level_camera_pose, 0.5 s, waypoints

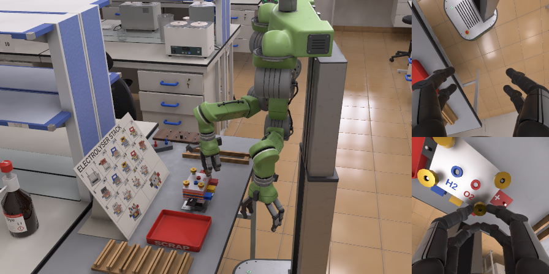R -11 956 1492, 6 100 2, -34 0 94, 19, tips 18 -18 147, 18 17 147, -18 6 143, -18 -6 143. L 154 946 1161, 0 100 0, 79 0 -62, 93, tips 18 54 147, 18 -54 147, -18 -55 146, -18 55 147. Base. Camera 1076, -2 48 88, 100 4 0
R497739623506600502466500594019t500500500i500500500m500500500r500500500 L539736540500600500579500438093t500500500i500500500m500500500r500500500 B500500500

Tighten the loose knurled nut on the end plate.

R497739623507600502466500594026t500495500i500504500m500504500r500496500 Li500499500m500499500r500501500
